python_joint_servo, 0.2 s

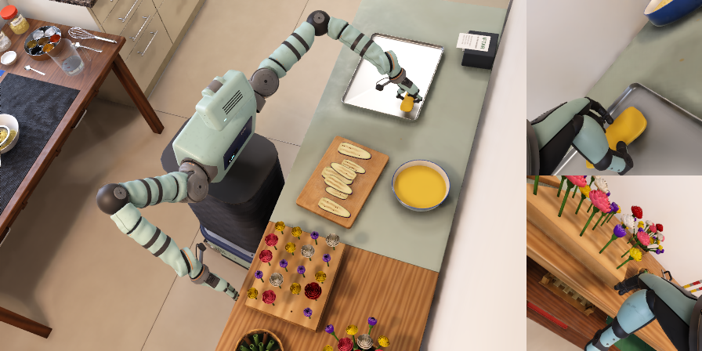R joints 43 147 -68 136 -59 10 173, 339 -451 58, -5 0 -100, 100 0 -5, 81, tips 13 -10 103, 18 89 104, 3 90 105. L joints 73 101 -75 92 99 -42 34, 559 514 19, 0 1 -100, -99 -11 0, 22, tips 14 -16 90, 14 -62 92, 5 -37 54. Torso joints 151. Base. Camera 962 -657 1672, -39 33 -86, 84 51 -18
right.servo_j([0.759, 2.566, -1.183, 2.382, -1.026, 0.179, 3.011])
right.gripper.move(0.081)
right.move_thumb(0.013, -0.010, 0.103)
right.move_index(0.018, 0.089, 0.104)
right.move_middle(0.003, 0.090, 0.105)
left.servo_j([1.273, 1.758, -1.311, 1.605, 1.734, -0.734, 0.592])
left.gripper.move(0.022)
left.move_thumb(0.014, -0.016, 0.090)
left.move_index(0.014, -0.062, 0.092)
left.move_middle(0.005, -0.037, 0.054)
torso.move(0.151)
base.move(0.000, 0.000, 0.000)

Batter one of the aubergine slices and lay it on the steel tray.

left.servo_j([1.261, 1.750, -1.316, 1.607, 1.708, -0.714, 0.605])
left.gripper.move(0.006)
left.move_thumb(0.014, -0.018, 0.090)
left.move_index(0.014, -0.057, 0.090)
